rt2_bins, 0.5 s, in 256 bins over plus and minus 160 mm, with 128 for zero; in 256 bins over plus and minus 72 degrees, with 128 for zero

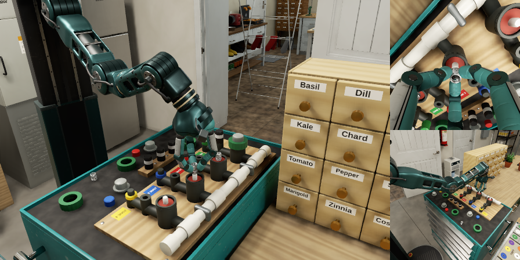R 692 64 100, 0 -1 -100, -81 -59 1, 12, tips 0 -14 152, 13 8 152, -12 7 152. Base. Camera 1226 -330 504, -73 54 -42, 61 79 -4

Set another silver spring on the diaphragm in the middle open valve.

0 128 128 110 127 128 128 255 128 128 128 128 128 128 128 128 128 128 128 128
